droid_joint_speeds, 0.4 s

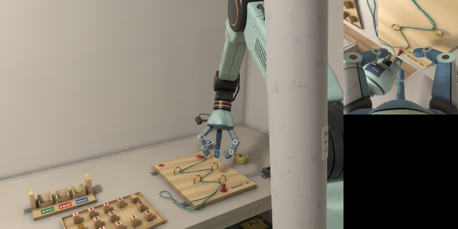R joints 37 44 88 17 69 65, 376 -239 109, -22 42 -88, -43 -85 -30, 60, tips 0 -38 140, 33 19 140, -33 19 140. Torso joints 285. Base. Camera -174 483 548, 69 -65 -31, -69 -72 -2

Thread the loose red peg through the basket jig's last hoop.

[-0.07, 0.02, -0.15, -0.14, -0.07, -1.10, 0.58, 0.000, 0.000, 0.000, 0.000, 0.000, 0.000, 0.000, 0.000, 0.000, 0.000, 0.000, 0.000, 0.000]
